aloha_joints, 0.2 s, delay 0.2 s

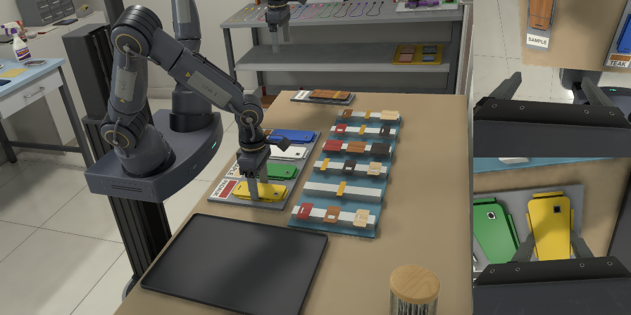R joints -6 32 -3 108 -27 44 23, 439 -196 27, 0 0 -100, 1 -100 0, 63. L joints 12 -5 -5 101 -20 78 -13, 332 384 228, 0 0 -100, 1 -100 0, 110. Torso joints 482. Base. Camera 866 -1118 712, -40 77 -50, 91 38 -14
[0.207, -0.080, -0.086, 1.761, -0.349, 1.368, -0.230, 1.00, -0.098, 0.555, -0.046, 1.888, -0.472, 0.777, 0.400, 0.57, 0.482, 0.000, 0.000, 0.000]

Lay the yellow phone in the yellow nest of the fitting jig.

[0.206, -0.080, -0.086, 1.761, -0.349, 1.369, -0.229, 1.00, -0.097, 0.556, -0.047, 1.889, -0.474, 0.775, 0.401, 0.67, 0.482, 0.000, 0.000, 0.000]
